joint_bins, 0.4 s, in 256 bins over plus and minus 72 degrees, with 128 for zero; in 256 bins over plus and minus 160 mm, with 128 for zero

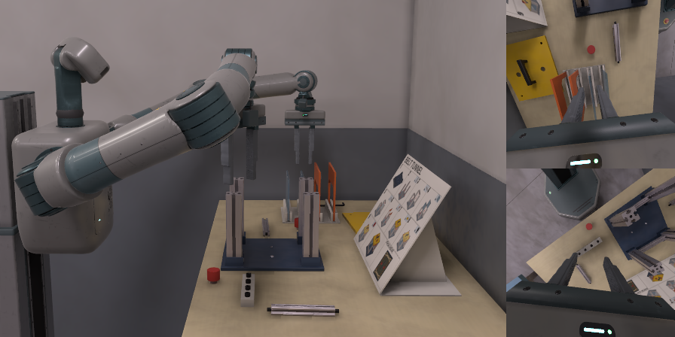R joints 115 30 -81 112 -61 101 -51, 473 -97 278, 0 0 -100, 68 73 0, 64. L joints 118 52 -111 68 106 -98 -76, 665 506 204, 0 -1 -100, -100 0 0, 30. Torso joints 553. Base. Camera 519 -1511 580, -1 98 -20, 100 1 0

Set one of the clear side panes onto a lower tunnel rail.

128 128 128 128 128 128 128 127 124 130 129 124 125 130 122 60 128 128 128 128
